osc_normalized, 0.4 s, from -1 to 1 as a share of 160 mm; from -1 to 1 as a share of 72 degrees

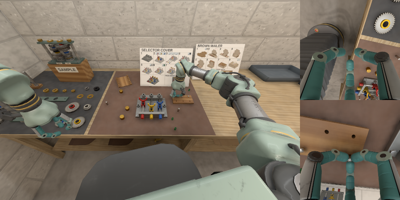R 598 -323 844, 0 0 -100, 54 84 0, 8, tips 0 -12 132, 10 6 132, -10 6 132. L 381 299 991, 0 0 -100, 87 50 0, 23, tips 0 20 147, 17 -10 146, -17 -10 146. Base. Head -12 46. Camera 105 -17 1376, 67 -15 -72, -21 -98 0

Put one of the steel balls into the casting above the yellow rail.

[0.048, 0.458, 0.258, 0.000, 0.000, 0.000, 1.00, 0.000, 0.000, 0.000, 0.000, 0.000, 0.000, 0.000, 0.000, 0.000, 0.000, -0.003, 0.001, 0.000, 0.000, 0.000, 0.67, 0.000, 0.000, 0.000, 0.000, 0.000, 0.000, 0.000, 0.000, 0.000, 0.000, 0.000, 0.000, 0.000, 0.000]
